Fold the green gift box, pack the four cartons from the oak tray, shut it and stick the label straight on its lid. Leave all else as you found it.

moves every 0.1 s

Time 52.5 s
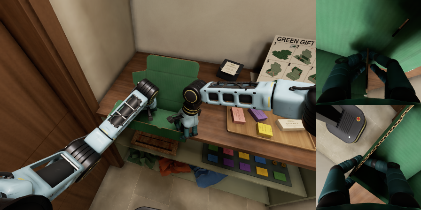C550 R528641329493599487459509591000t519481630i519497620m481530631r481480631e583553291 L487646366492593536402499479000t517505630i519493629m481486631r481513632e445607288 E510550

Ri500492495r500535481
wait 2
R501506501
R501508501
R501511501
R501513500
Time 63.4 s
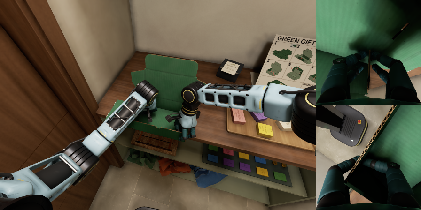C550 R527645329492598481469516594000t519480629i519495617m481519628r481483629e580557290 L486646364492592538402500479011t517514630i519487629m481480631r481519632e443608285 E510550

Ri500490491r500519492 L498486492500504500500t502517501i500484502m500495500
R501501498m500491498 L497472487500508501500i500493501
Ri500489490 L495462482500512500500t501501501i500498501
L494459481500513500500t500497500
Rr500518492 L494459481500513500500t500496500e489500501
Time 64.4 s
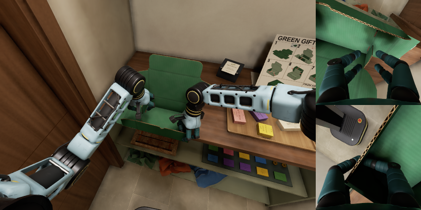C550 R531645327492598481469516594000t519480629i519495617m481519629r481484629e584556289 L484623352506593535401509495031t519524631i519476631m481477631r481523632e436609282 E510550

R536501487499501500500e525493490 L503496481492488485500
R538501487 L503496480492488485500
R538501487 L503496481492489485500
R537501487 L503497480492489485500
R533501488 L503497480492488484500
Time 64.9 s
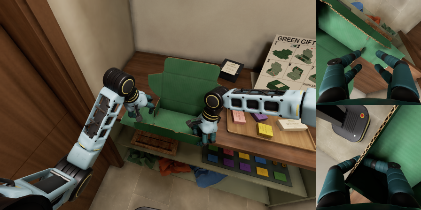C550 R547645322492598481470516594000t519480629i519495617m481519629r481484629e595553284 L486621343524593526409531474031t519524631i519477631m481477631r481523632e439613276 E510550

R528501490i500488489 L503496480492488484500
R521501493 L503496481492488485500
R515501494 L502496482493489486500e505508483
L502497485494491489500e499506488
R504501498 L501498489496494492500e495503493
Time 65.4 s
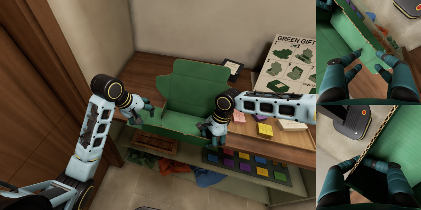C550 R555645320492598481470516594000t519480629i519495617m481519629r481484629e601553280 L487619335539589522422545456031t519524631i519477631m481477631r481523632e441617268 E510550

Le495501497
L500500497499499498500
hold
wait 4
L501499498
hold
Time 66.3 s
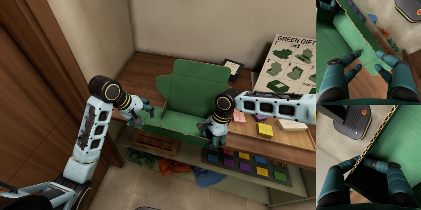C550 R555645320492598481470516594000t519480629i519495617m481519629r481484629e601553280 L488619334541588522424547454031t519524631i519477631m481477631r481523632e440617267 E510550

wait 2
R500500499500500500500
hold
Ri500487489
hold
R500499499500500500500
hold
Rr500517493
hold
Rt499509497i500488489m500491498r500516493
Rt500504498i500494495m500496499r500508497
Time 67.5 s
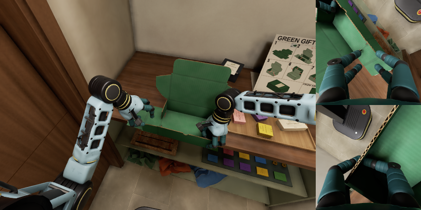C550 R555645320492598481469516594000t519480629i519495617m481519629r481484629e601552280 L488619334541588522424547455031t519524631i519477631m481477631r481523632e440617267 E510550

Rt500499500i500501500m500501500r500499500
Rt500498500i500502501m500502500r500498500
Rt500496500i500504501m500504500r500496500
Rt500496500i500504501m500504500r500496500
Rt500496500i500507503m500504500r500495500
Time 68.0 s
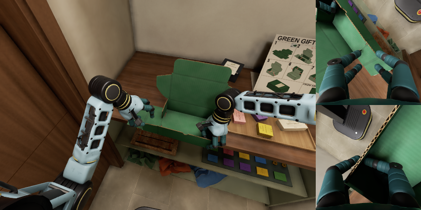C550 R555645320492598481469516594007t519476629i519499618m481523629r481479629e601552280 L488619334541588522424547454031t519524631i519477631m481477631r481523632e440617266 E510550

Rt500499501i500512506m500504501r500495501
Ri500511505m500504501r500497501
Ri500510505m500502501
Rt499499501i500513506m500501501r500498501
R500487499t499498501i500514506r500497501
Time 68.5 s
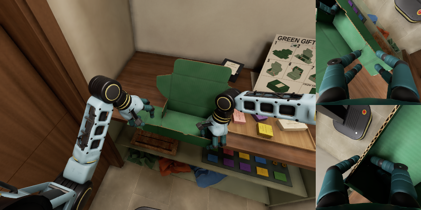C550 R555645320492598481470516594024t519475630i519515626m481527630r481475630e601552280 L488619334541588522424547454031t519524631i519477631m481477631r481523632e440617266 E510550

R500468499t499497501i500513505m500501501r500497501
R499451501500498500500i500510504
R498445504501493500500e504476495
R494456509502485500500i500504501r500499500e496480501 L499500501
R491473516505476500500e489488508 L498502504500501500500e494498506
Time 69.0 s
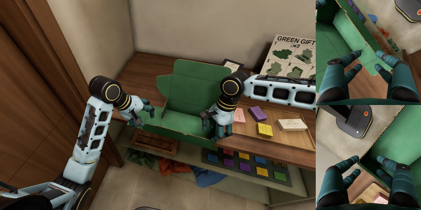C550 R554627322494598482460514591039t518472631i519527631m481528631r481473631e604545278 L487620335541588522424547455031t519524631i519477631m481477631r481523632e440617267 E510550

R488489521506469501500e483497512 L498503507e491498508
R486497524508465501500i500501500 L498504508500502500500e489497509
R486500524508464501500 L499503506e491497507
R487500523509464501500
R487501523509465501500
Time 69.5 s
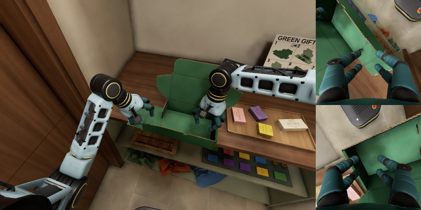C550 R549625332499600491420505560039t518472631i519528631m481528631r481472631e597544282 L487621337542589521423546456031t519524631i519477631m481477631r481523632e437616269 E510550

R487502523509465501500
R489515520508470500500 L500507499
R492533514506479500500e486517509 L499520499
R496550507503488500500 L500533500
R499558502 L500541501
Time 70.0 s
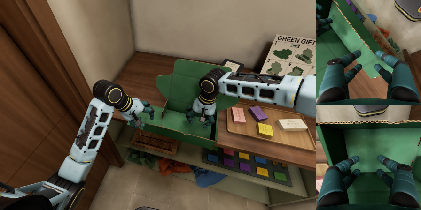C550 R545635340500600499405500530040t518472631i519528631m481528631r481472631e591550286 L487626337542588521423547456031t519524631i519477631m481477631r481523632e435617266 E510550

R500551499 L500535501
R500536498 L500521500
R500521498 L500508499
R500513498
R500513498 L503500506503503500500
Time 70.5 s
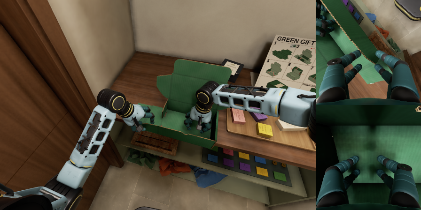C550 R545648341500600500404500529039t518472630i519527630m481527630r481472631e588558288 L487635338542588521423547456031t519524631i519477631m481477631r481523632e434618264 E510550

Rm500501501 L508499517507509501500
L513498524511514502500
R501513498i500500501m500499501 L516498522513517503500
Rt500504500i500494500m500494500r500507500 L520497516514517504500
Rt500507499i500489498m500489498r500512498 L522497510515517504500
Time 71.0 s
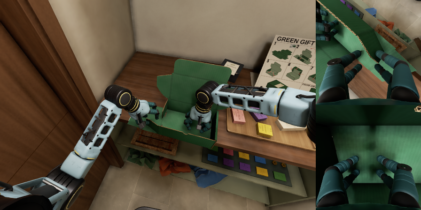C550 R545648341500600500404500529039t518471630i519526630m481526630r481471631e588559289 L493635346543587525416549478031t519524631i519477631m481477631r481523632e435616270 E510550

Rt500509498i500487497m500487497r500514497 L525498505515516506500t500499500
L526499502514515508500
Rt500505499i500494499m500495499r500512498 L527500500512515510500t500498500
Rt500501501i500502501m500502501r500507500 L527500499510516511500
Rt500499502i500506502m500506502r500503501 L528501496507517511500t500497500e514495514
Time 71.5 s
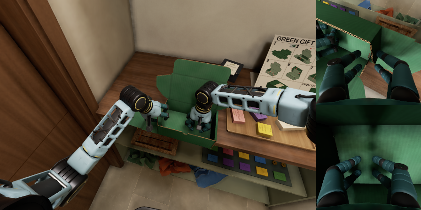C550 R545648341502600500404502529023t518477629i519516628m481516628r481475629e587559289 L504634347539586532408537510031t519524631i519477631m481477631r481523632e436614275 E510550

Rt500498501i500507502m500507502r500502501 L531501493504517510500
Rt500497502i500508503m500508503r500501502 L531501488500516509500
Ri500508502m500509502r500500501 L529501483495515508500t500498500
Rt500497502i500508503 L523502479490513508500
Ri500508502r500500501 L517502477487512507500
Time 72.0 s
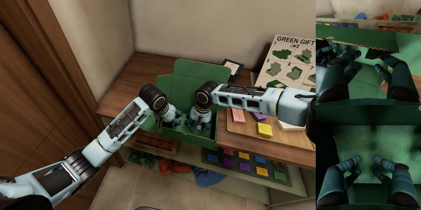C550 R545648341502600500404502529026t518476630i519519629m481519629r481474630e587558289 L515635341534591523408527529030t519523631i519477631m481477631r481523632e444611281 E510550

Ri500508502m500508502r500500501 L511502481488508506500
Rt500497501r500499501 L506500489492505503500
L497492504501498499500
L487479520511491493500
L474468523512485489500
